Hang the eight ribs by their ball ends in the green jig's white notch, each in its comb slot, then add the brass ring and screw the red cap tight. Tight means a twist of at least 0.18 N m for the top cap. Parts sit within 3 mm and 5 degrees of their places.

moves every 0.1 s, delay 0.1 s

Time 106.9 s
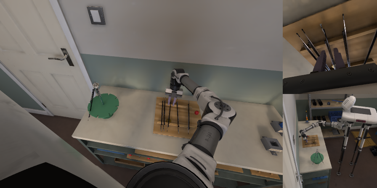C547 R549669375493595470597499475022e567595305 E530547

R499507498
R499507498
R500505498
R500504499
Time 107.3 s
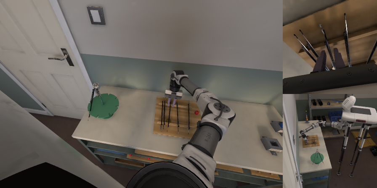C547 R548672374493595470597500475022e567596304 E530547

hold
R500501500
R500500500500500500478
hold
R500500500
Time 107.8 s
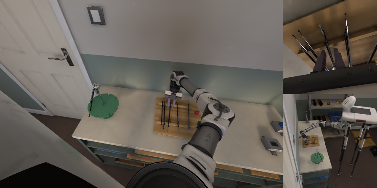C547 R548673374493595470597500475022e567597304 E530547

hold
hold
hold
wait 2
R500492500
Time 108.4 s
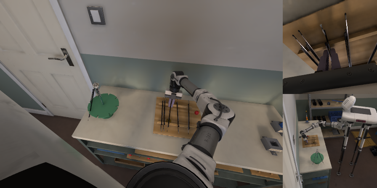C547 R548673374493595470597500475008e567597304 E530547

R498483499501500501500
R487475496506496505500
R474471492512492509500e525496473
R462468487516490512500
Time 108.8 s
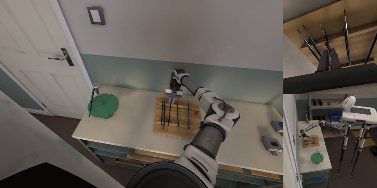C547 R546667373491596473597503477008e571594301 E530547

R454468484517489514500
R448470482517488515500
R445471482517488516500
R443472482517488516500
